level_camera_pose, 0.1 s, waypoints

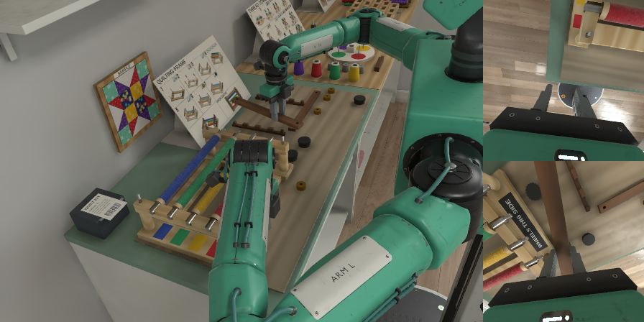R 48 692 1117, 0 100 0, 70 0 71, 27. L -27 666 593, 0 100 0, 47 0 88, 46. Base. Camera 1677, -6 61 79, 99 10 0
R512673529500600500570500571027 L493666398500600500547500588046 B500500500

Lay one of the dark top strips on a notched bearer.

R507670524500600500560500580000
